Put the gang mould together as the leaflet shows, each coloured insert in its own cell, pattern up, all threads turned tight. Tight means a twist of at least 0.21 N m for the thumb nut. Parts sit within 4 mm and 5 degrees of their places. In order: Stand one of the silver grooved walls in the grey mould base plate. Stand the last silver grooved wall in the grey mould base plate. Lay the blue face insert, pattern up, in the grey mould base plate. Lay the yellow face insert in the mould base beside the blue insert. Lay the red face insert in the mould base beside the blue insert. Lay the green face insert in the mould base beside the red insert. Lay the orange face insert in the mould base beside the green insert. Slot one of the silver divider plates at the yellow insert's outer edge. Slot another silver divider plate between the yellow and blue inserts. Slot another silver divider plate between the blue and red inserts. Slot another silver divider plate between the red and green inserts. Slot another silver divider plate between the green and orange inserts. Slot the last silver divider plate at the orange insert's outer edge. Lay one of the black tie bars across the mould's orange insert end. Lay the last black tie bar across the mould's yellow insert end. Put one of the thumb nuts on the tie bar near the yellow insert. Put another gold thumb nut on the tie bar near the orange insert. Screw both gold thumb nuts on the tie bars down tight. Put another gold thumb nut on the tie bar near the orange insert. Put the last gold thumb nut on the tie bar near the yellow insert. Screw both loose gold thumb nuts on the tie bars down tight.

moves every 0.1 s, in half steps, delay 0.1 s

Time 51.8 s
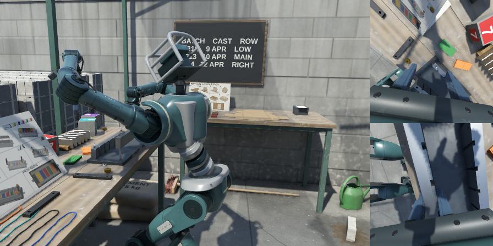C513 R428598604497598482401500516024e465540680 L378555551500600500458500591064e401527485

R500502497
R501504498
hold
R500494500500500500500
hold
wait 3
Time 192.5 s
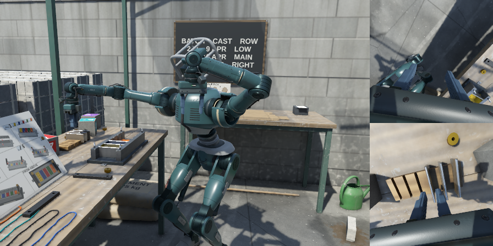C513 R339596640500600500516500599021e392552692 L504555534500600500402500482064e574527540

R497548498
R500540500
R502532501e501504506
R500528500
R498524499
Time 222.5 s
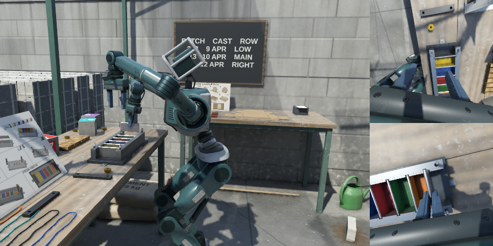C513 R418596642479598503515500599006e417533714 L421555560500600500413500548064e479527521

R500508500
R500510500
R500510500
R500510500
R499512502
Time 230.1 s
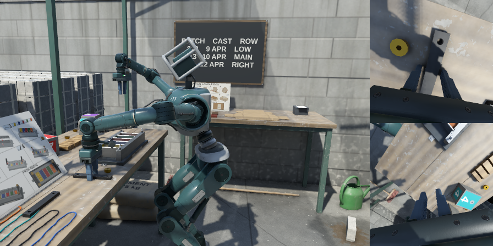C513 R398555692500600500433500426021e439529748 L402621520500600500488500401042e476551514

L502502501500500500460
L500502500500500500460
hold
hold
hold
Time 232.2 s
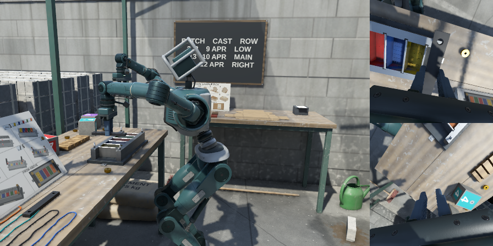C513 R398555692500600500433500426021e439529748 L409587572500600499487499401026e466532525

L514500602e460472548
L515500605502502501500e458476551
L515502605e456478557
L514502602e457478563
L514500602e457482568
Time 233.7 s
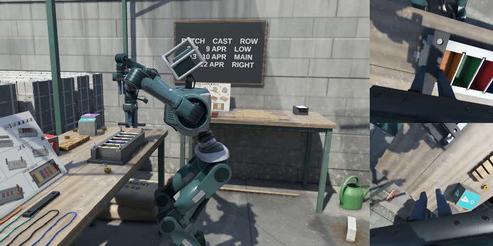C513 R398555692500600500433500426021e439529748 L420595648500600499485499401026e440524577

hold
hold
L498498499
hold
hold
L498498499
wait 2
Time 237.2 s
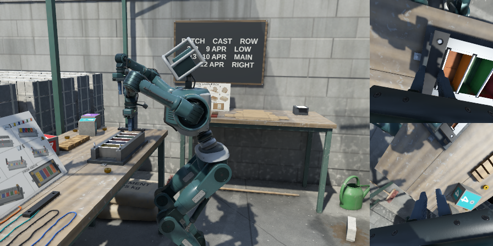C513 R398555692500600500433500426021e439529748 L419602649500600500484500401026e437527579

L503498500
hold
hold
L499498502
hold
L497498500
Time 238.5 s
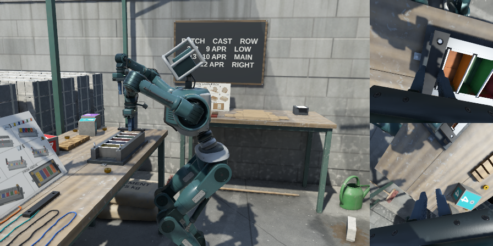C513 R398555692500600500433500426021e439529748 L419602649500600500484500401026e437527579

L501502498
hold
hold
hold
L500500500
L500504500
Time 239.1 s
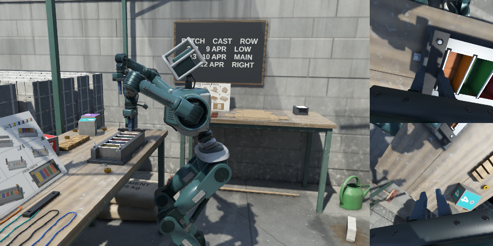C513 R398555692500600500433500426021e439529748 L419603649500600500484500401026e437527579

L500506500
L501506498
L501508498
L500508500
L500498500
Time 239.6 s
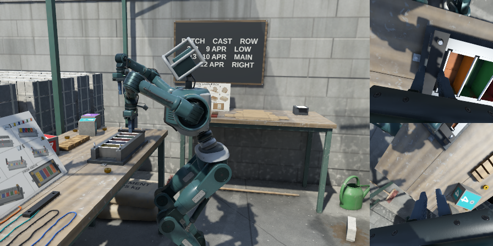C513 R398555692500600500433500426021e439529748 L419604649500600500484500401026e437528579

hold
hold
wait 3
L500500500500500500518
hold
hold
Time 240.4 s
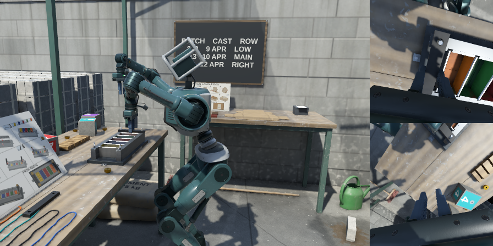C513 R398555692500600500433500426021e439529748 L419604649500600500484500401029e437528579

hold
hold
hold
L498490499
L498462496
L497440485500504497500
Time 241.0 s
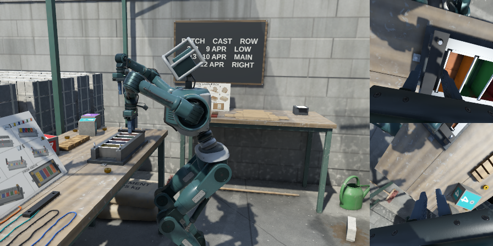C513 R398555692500600500433500426021e439529748 L419604649500600500484500401044e437527579

L493436454500512497500
L488444425498520496500
L484466407499526494500
L481486397499528494500
L481500391498528493500
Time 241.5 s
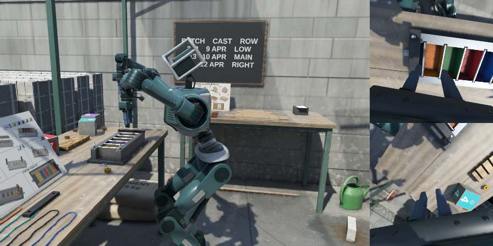C513 R398555692500600500433500426021e439529748 L417589634503600499470500404044e442524565

L482504392496528495500
L481506394496528495500
L479504393496528495500e529516439
L479504393495528494500
L479502393494528495500
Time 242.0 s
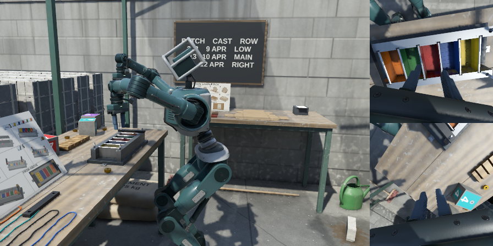C513 R398555692500600500433500426021e439529748 L411590605508600496446500416044e448530544

L481504394495528496500
L481504391495528496500
L481504391495528496500
L479504393494528495500e529512466
L479504393494528495500e526510472
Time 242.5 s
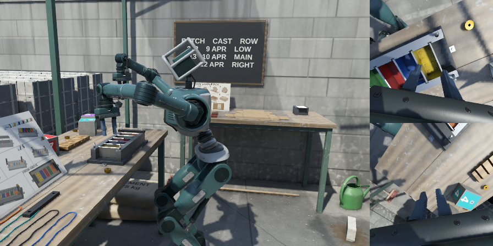C513 R398555692500600500433500426021e439529748 L406590575510599489426500433044e457536531

L479502393495528496500e525512474
L479504393495530496500e524514476
L479504393494530498500e520512480
L478504394494528498500
L479502393494528498500
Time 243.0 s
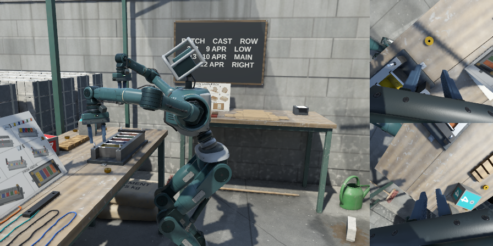C513 R398555692500600500433500426021e439529748 L400591543509598481410500457044e464540523

L479504390493528499500
L478504392493528499500
L477504393493530499500
L478504394493530499500
L478502392493528499500
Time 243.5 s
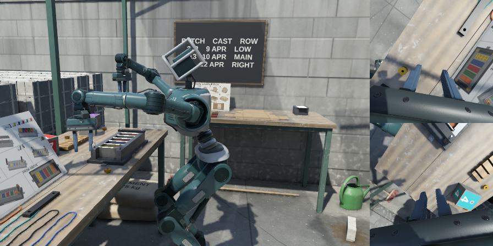C513 R398555692500600500433500426021e439529748 L394592516506597475402500479044e466543521

L477502393493528499500e488504506
L477502396493528499500
L478502402492528501500
L482502422493522502500
L485500448496516502500
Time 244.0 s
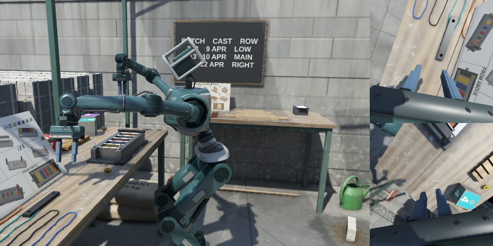C513 R398555692500600500433500426021e439529748 L389593487499595468400501505044e462546522

L490500477
hold
hold
hold
hold
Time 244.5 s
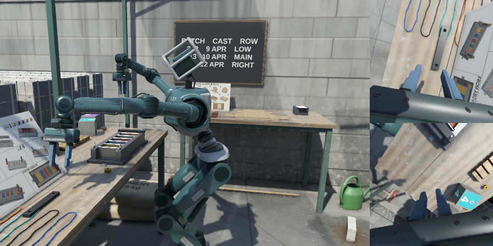C513 R398555692500600500433500426021e439529748 L387593480496594467401500512044e459548524

hold
B501503500
B503510499
B506518497
B508525496
B510529496
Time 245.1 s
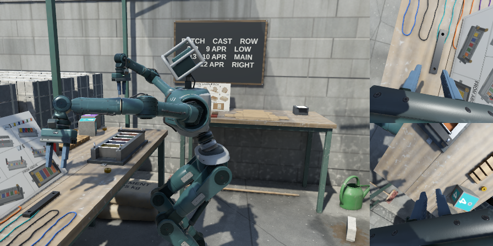C513 R397555687500600500433500426021e439529744 L385593475496594467401500513044e458547520

B510529496
B509527496
B507522497
B505515498
hold
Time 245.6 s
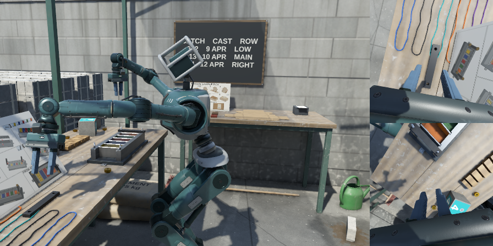C513 R396555673500600500432500427021e438529730 L381593462496594467401500514044e454547505

hold
hold
hold
hold
hold
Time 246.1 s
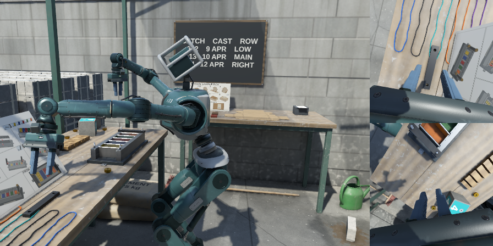C513 R396555673500600500432500427021e438529728 L380593461496594467401500514044e454547504

hold
L495530504
L491560505
L492584504
L496592502
L499576502
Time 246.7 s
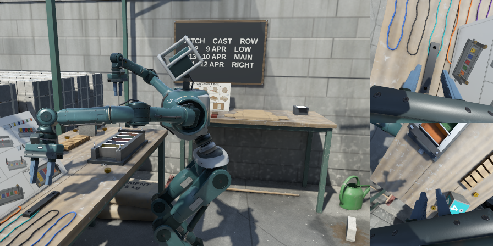C513 R396555673500600500432500427021e438529728 L379607462496594467401500514044e453554503

L502554501
L502536501
L500528500
L500516500
hold
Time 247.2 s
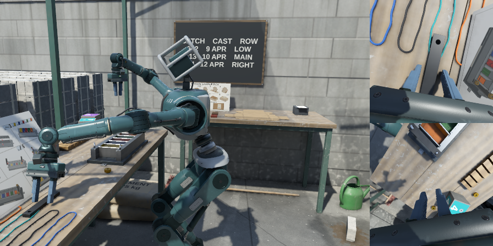C513 R396555673500600500432500427021e438529728 L379619462496594467401500514044e452559503

hold
hold
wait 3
L500498500500502500460
L500498500500502500460
L500500500500500500462
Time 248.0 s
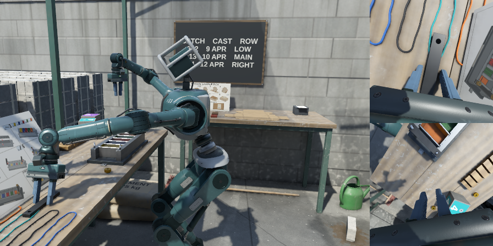C513 R396555673500600500432500427021e438529728 L379620463495594467401500515034e453559503

hold
hold
hold
L502486501500498500500
L502458507
L506432525500490500500
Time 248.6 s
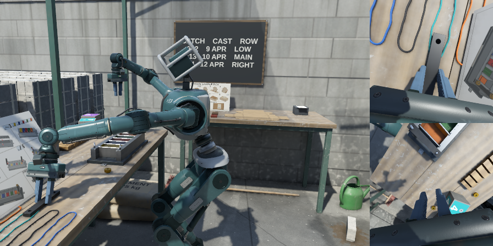C513 R395555673500600500432500427021e438529728 L379618463496594467401500514026e453558503

L514424554500476500500
L521436577500466500500
L526454594500460500500
L528470600500456500500
L529478603500454500500e499474507
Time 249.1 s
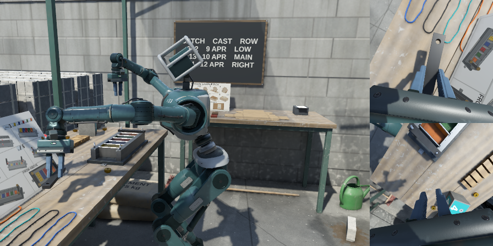C513 R396555673500600500432500427021e438529728 L384602481504594467401500487026e457549501

L529480606500454500500
L531480607500454500500
L531480607500454500500
L528480608501454498500
L528480608501454498500
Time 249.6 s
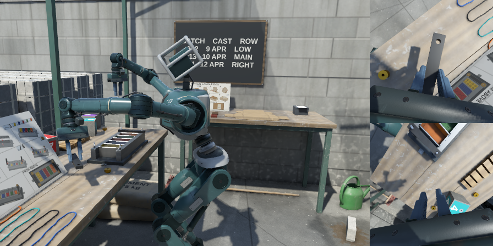C513 R396555673500600500432500427021e438529728 L392597509517594471416499446026e455544503

L528482608500454500500e482480524
L528482608500456500500e482466529
L527480609501454498500e480468532
L528480608501454498500e481474531
L528482608501454498500
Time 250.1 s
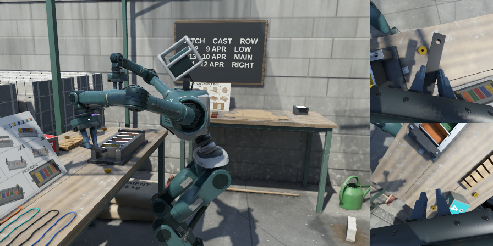C513 R396555673500600500432500427021e438529728 L400593538528594482446500416026e450538510

L527484609500454500500
L526488606500456500500
L521502587501464498500
L513522558501476498500
L508526532503486500500
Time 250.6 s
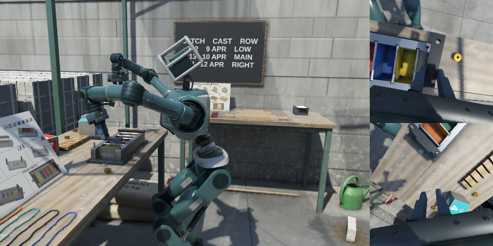C513 R396555673500600500432500427021e438529728 L406591563533594493480500402026e446534518

L503512512
L500500503500500500500
hold
hold
L499500502
L496504502
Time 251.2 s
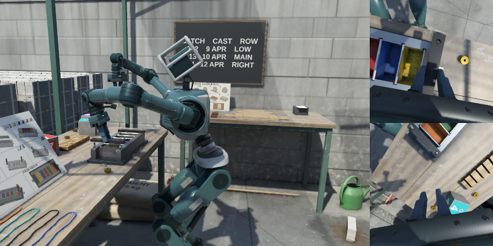C513 R395555673500600500432500427021e438529728 L407594566533594495484500401026e444535518

L496508502500502500500
L499508502
L499508502
L500508500
L500508500
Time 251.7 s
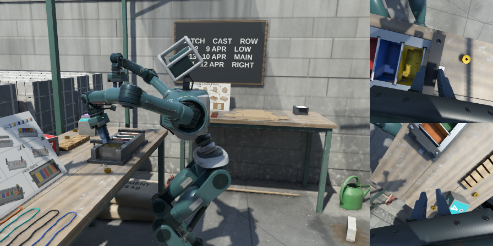C513 R396555673500600500432500427021e438529728 L406597566533594494483500401026e443537519

L500508500
L500508500
L500508500
L500508500
L500508500
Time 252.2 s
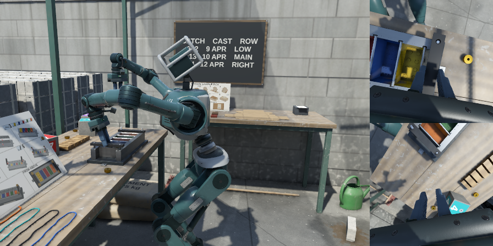C513 R395555673500600500432500427021e438529728 L406600566533594494483500401026e443538519

L500508500
L500498500
hold
hold
hold
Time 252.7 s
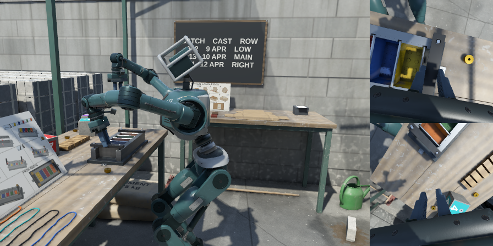C513 R395555673500600500432500427021e438529728 L406600566533594494483500401026e443538519

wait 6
L501498498
hold
L503500500
hold
L503500502
L502500504
hold
L500500503
L499500502
L497500500
L497500498
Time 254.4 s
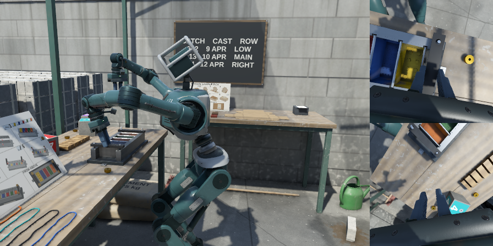C513 R396555673500600500432500427021e438529728 L406600567533594494483500401026e443538519

hold
L502498497
hold
L503498500
L502500501
